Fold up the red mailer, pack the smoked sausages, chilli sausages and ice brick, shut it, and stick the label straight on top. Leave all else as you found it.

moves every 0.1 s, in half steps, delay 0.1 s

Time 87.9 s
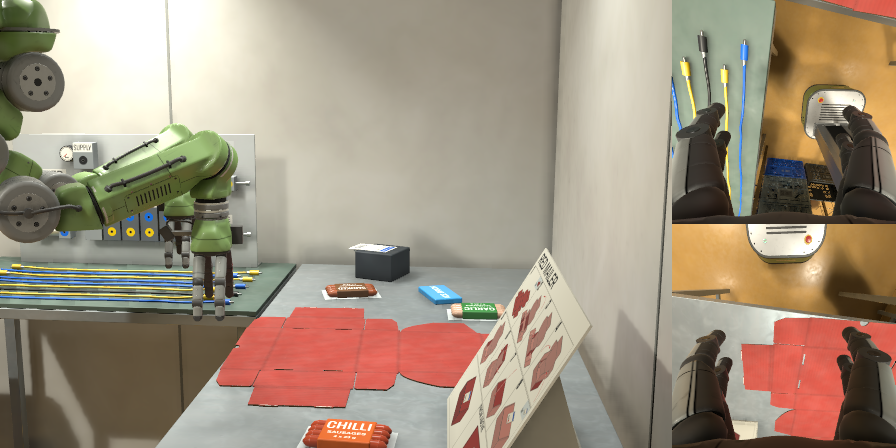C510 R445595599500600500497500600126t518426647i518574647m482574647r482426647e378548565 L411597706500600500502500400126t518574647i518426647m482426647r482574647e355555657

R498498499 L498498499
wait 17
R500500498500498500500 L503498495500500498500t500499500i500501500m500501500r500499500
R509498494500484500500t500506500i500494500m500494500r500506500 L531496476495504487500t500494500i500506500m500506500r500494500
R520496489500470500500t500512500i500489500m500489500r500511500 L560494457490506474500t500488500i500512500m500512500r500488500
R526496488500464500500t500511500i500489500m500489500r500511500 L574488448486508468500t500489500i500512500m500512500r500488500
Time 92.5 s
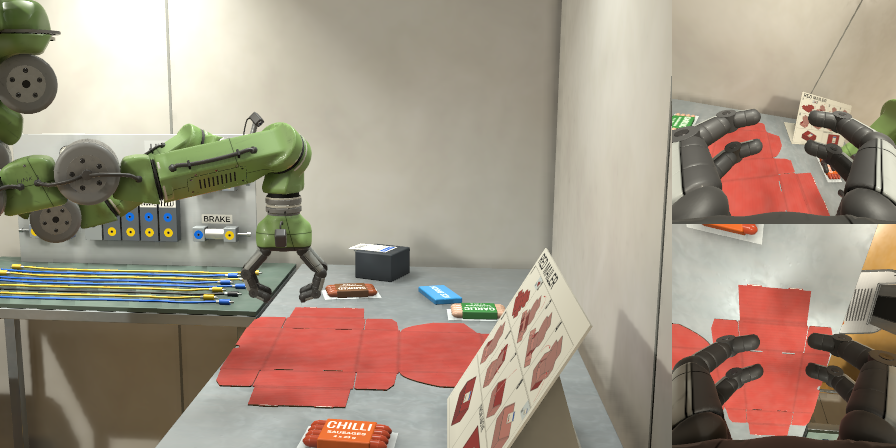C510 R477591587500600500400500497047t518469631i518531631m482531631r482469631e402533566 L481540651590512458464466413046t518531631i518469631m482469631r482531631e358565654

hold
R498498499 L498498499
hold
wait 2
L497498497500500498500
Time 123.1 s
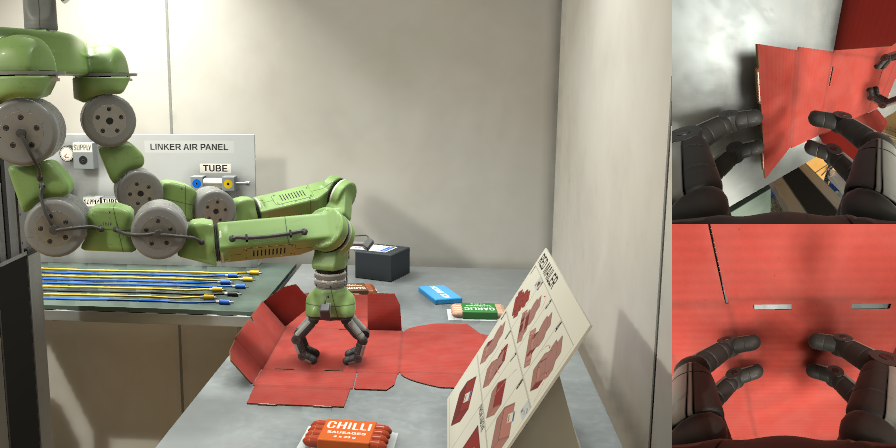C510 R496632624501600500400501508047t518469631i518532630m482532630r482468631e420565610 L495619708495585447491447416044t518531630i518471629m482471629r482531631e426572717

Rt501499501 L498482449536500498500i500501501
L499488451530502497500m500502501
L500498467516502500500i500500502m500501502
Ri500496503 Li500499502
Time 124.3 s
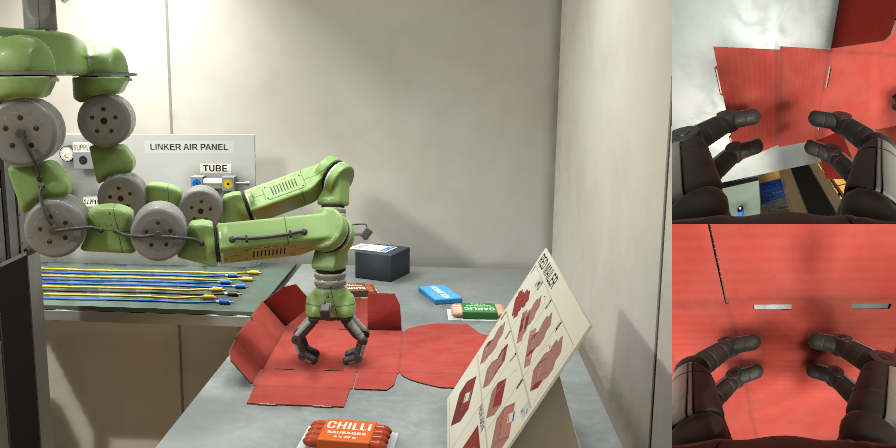C510 R496632624501600500400501508047t518469631i518532630m482532630r482468631e420565610 L495614699497596473490473404046t518531630i518469631m482469630r482531631e423570706

L512530561494500499500
Ri500495503 L510558551494500501500
L507574531
Rt501498501 L505572513
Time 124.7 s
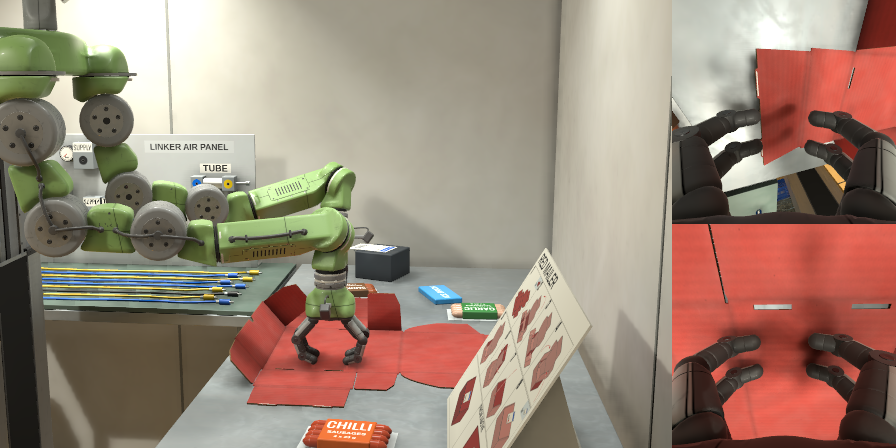C510 R496632624501600500400501508047t518469631i518532630m482532630r482468631e420565610 L496622712496595468490467406046t518531630i518469631m482469630r482531631e425572713

L503548495
L501520485
L500506484
Rr500498501 L500504484500500500500
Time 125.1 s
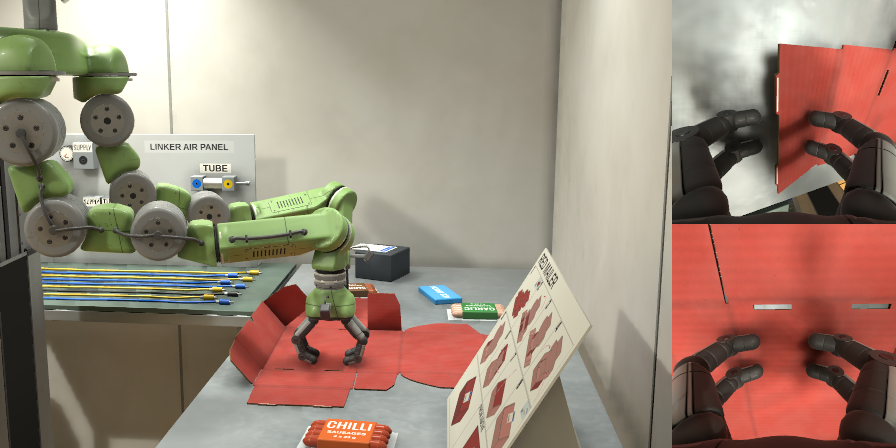C510 R496632624501600500400501508047t519469631i518532630m482532630r482468631e420565610 L496630712497595468490468406046t518531630i518469630m482469630r482531631e425574712

L503504485i500499500
L503504487
Rm500509506 L502504491
Rt499499502
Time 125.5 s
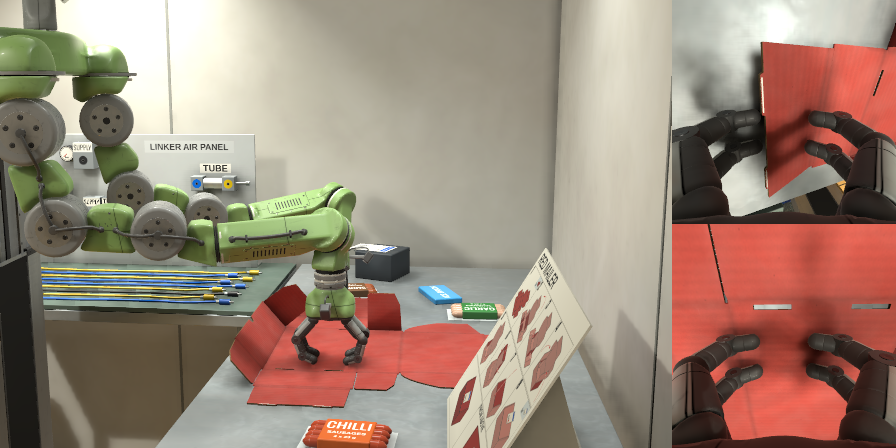C510 R496632624501600500400501508047t519469631i518532630m482532630r482468630e420565610 L496630709497595468490468406046t518531630i518469630m482469630r482531631e424575711

hold
Lm500499501
L503502497i500499501
L502502491494500501500
Rr500499502 L501500487490500502500
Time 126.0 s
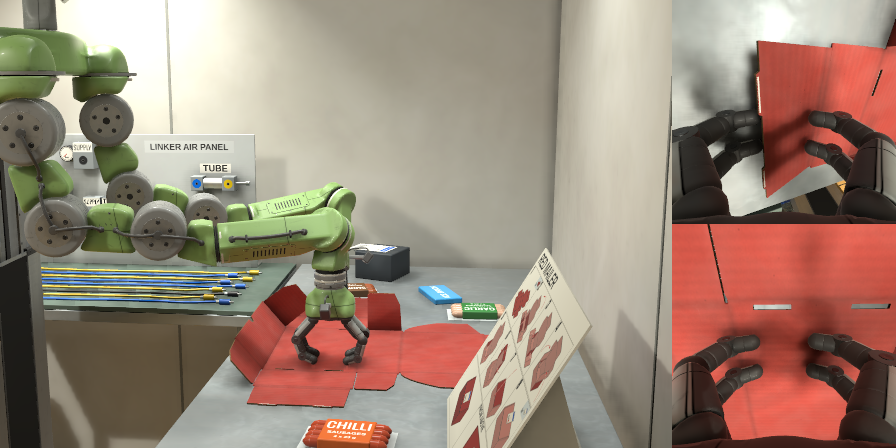C510 R496632624501600500400501508047t518469631i518532630m482532630r482468630e420565610 L496630709497595468490468406047t518531630i518468630m482469631r482531631e424575711

L502496491484500502500
Ri500496504 L503494497478500503500m500499500
L505490503472500505500
Rt500499501 L506486507470500503500i500501499m500500499
